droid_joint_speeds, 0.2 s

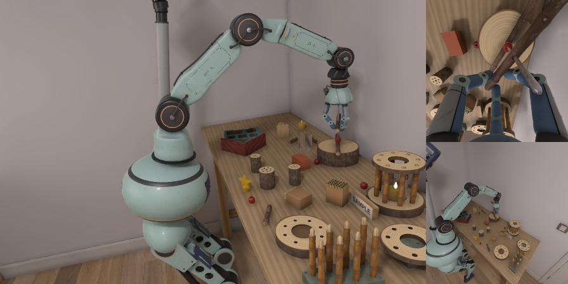R joints -1 35 75 0 61 24, 577 7 165, 0 0 -100, 92 -39 0, 25, tips 0 -16 147, 19 12 145, -21 10 148. Torso joints 261. Base. Camera 82 -1090 584, 1 94 -35, 99 -6 -12

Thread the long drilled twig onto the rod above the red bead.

[0.00, 0.17, 0.11, 0.00, -0.28, 0.00, 0.93, 0.000, 0.023, -0.001, 0.004, -0.003, 0.007, 0.008, 0.007, -0.007, 0.000, 0.000, 0.000, 0.00]
